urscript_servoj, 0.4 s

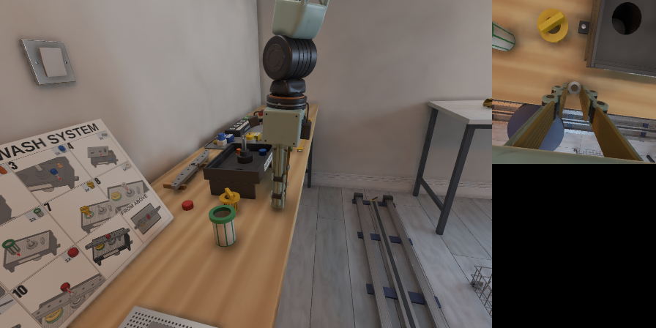R joints 27 30 134 8 12 -35, 533 -246 829, 8 -1 -100, 1 -100 1, 29. Torso joints 35. Base. Camera 426 307 1162, 31 -87 -39, -95 -30 -7
servoj([0.4708, 0.5168, 2.3442, 0.1333, 0.2033, -0.6080])
rq_move(214)
set_torso([0.035])
set_base([0.000, 0.000, 0.0000])

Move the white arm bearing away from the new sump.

servoj([0.4742, 0.5224, 2.3421, 0.1807, 0.2057, -0.6564])
rq_move(221)
set_base([0.000, 0.000, 0.0001])
